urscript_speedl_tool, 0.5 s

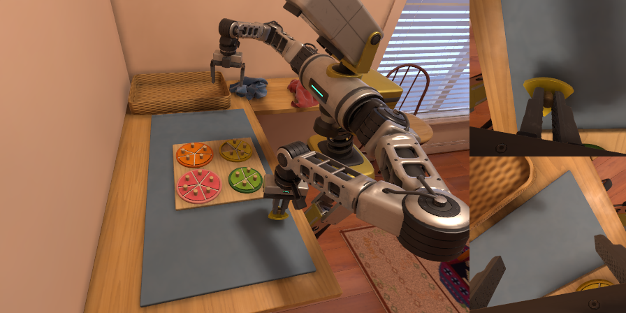R -11 471 1022, 0 100 0, 99 0 -16, 110. L 154 596 454, 0 100 0, -100 0 4, 12. Base. Camera 1497, 3 66 75, 100 -4 0

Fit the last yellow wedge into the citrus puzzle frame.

speedl(in_tool([0.000, 0.000, 0.000, 0.00, 0.00, 0.00]), a=5) # right
rq_move(0) # right
speedl(in_tool([-0.146, 0.084, -0.055, 0.00, 0.00, 0.93]), a=5) # left
rq_move(255) # left
set_base([0.000, 0.000, 0.000])
